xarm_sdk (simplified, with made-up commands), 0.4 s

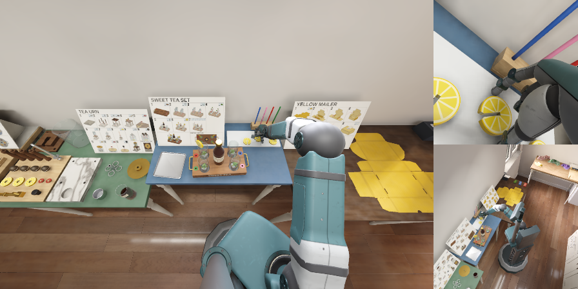R 570 408 27, 1 1 -100, 80 61 1, 30, tips -6 15 124, 35 74 126, 6 45 80. Base. Head 44 57. Camera -10 222 792, 38 38 -84, 70 -71 0
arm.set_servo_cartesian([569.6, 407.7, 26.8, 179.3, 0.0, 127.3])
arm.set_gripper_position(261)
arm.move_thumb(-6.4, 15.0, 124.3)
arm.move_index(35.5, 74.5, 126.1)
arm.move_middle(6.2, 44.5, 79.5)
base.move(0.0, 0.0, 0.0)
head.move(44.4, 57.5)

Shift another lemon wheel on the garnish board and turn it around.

arm.set_servo_cartesian([569.5, 407.8, 26.7, 179.3, 0.0, 127.3])
arm.set_gripper_position(155)
arm.move_thumb(-3.1, 23.2, 124.8)
arm.move_index(34.1, 66.9, 125.9)
arm.move_middle(6.2, 44.6, 78.9)
